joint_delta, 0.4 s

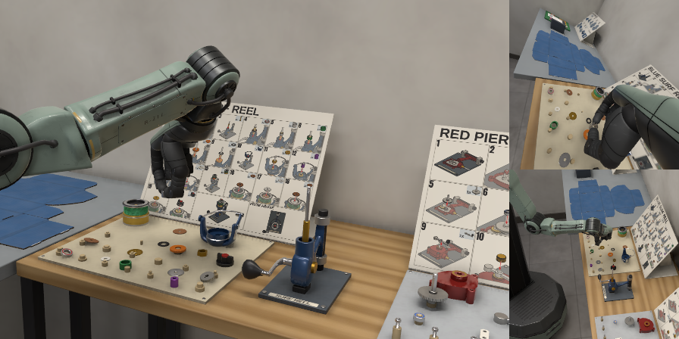R joints -23 18 92 37 -101 -68, 488 305 133, -3 -1 -100, -19 98 -1, 3, tips 22 40 129, 24 69 130, 8 54 78, -13 50 69. Torso joints 730. Base. Camera 360 -660 440, 28 93 -25, 96 -28 5

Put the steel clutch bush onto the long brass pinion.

R575534512480513601497t500504499i500496498m500500500r500500500 B500500500
